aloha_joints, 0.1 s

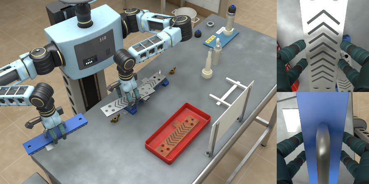R joints 90 90 -75 131 -80 102 42, 339 -335 141, 0 0 -100, -100 0 0, 51, tips 18 -33 130, 19 34 131, -19 34 131, -19 -33 131. L joints 104 21 -91 112 -77 89 -89, 354 0 132, 0 0 -100, -100 1 0, 52, tips 18 34 131, 19 -34 131, -19 -34 131, -19 34 131. Torso joints 681. Base. Camera 1187 -487 1162, -58 38 -72, 58 81 -5
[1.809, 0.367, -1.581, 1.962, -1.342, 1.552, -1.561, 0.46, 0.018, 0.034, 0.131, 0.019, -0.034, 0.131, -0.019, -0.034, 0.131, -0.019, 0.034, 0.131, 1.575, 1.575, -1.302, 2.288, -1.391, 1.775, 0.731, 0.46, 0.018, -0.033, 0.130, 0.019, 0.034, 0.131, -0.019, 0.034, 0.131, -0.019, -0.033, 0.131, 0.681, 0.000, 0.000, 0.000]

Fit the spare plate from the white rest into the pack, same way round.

[1.809, 0.370, -1.580, 1.966, -1.342, 1.552, -1.559, 0.33, 0.018, 0.017, 0.127, 0.019, -0.006, 0.123, -0.019, -0.006, 0.123, -0.019, 0.006, 0.123, 1.582, 1.573, -1.295, 2.287, -1.382, 1.785, 0.735, 0.32, 0.018, -0.009, 0.125, 0.019, -0.007, 0.115, -0.019, -0.007, 0.115, -0.019, 0.007, 0.115, 0.681, 0.000, 0.000, 0.001]
